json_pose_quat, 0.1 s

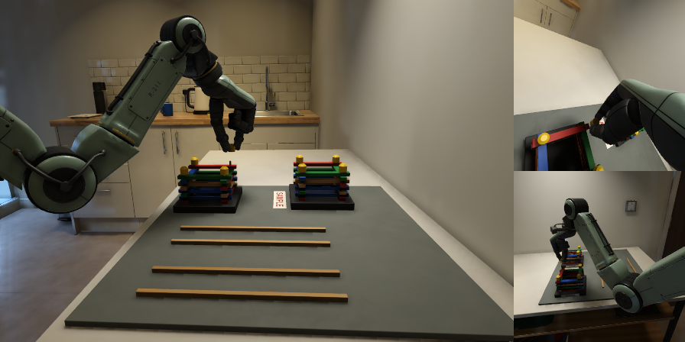R 562 398 146, 0 0 -100, 76 65 0, 3, tips 21 41 149, 21 72 151, 8 54 76, -13 52 67. Base. Camera 605 -366 284, 2 96 -26, 100 -3 -2
{"arm": {"position": [0.562, 0.398, 0.146], "rotation": [0.000, 0.421, 0.907, 0.001], "gripper": 0.003, "thumb": [0.021, 0.041, 0.149], "index": [0.021, 0.072, 0.151], "middle": [0.008, 0.054, 0.076], "ring": [-0.013, 0.052, 0.067]}, "base": [0.000, 0.000, 0.000]}

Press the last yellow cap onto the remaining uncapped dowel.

{"arm": {"position": [0.560, 0.399, 0.140], "rotation": [-0.002, 0.420, 0.907, -0.001], "gripper": 0.000, "thumb": [0.021, 0.049, 0.147], "index": [0.023, 0.062, 0.148], "ring": [-0.013, 0.051, 0.068]}}
